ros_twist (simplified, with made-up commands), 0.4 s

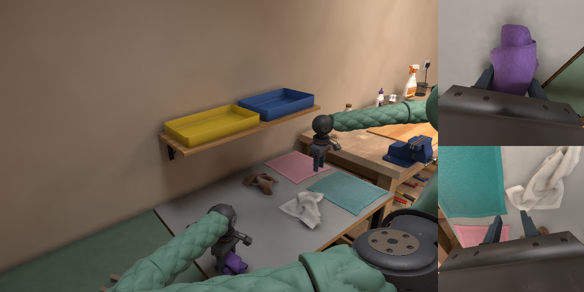R 650 -321 170, 0 0 -100, -17 99 0, 40. L 591 259 14, 0 0 -100, -31 95 0, 61. Camera -49 678 856, 75 -50 -43, -57 -82 -6

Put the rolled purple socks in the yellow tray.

right_twist: {linear: {x: 0.001, y: -0.001, z: -0.001}, angular: {x: 0.00, y: 0.00, z: 0.00}}
right_gripper: {position: 0.040}
left_twist: {linear: {x: 0.004, y: -0.013, z: 0.000}, angular: {x: 0.00, y: 0.00, z: 0.00}}
left_gripper: {position: 0.046}
